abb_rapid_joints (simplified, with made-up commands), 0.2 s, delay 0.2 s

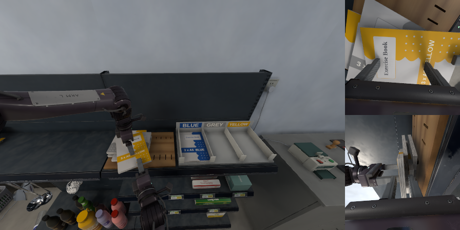R joints 9 8 -76 104 55 -13 -91, 450 133 1108, 93 37 0, 0 0 -100, 26. L joints 119 29 -128 87 -68 26 -105, 549 195 1126, 0 0 -100, -94 -34 0, 100. Torso joints 867. Base. Camera 142 -3 1595, 81 -4 -58, -4 -100 0
T_ROB_R: MoveAbsJ [9.0,8.3,-76.3,104.1,55.4,-13.3,-90.7], v10, fine, tool0;
T_ROB_R: g_MoveTo 26.5;
T_ROB_L: MoveAbsJ [119.3,28.6,-128.2,87.1,-68.0,26.4,-105.3], v10, fine, tool0;
T_ROB_L: g_MoveTo 100.0;
Set_torso [866.6];
Set_base [0.0,0.0,0.0];

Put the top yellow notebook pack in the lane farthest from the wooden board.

T_ROB_R: MoveAbsJ [9.3,8.1,-76.0,103.7,55.0,-13.6,-90.4], v10, fine, tool0;
T_ROB_R: g_MoveTo 0.4;
T_ROB_L: MoveAbsJ [119.1,28.7,-128.3,87.2,-67.7,26.2,-105.6], v10, fine, tool0;
Set_base [-0.1,0.0,0.0];
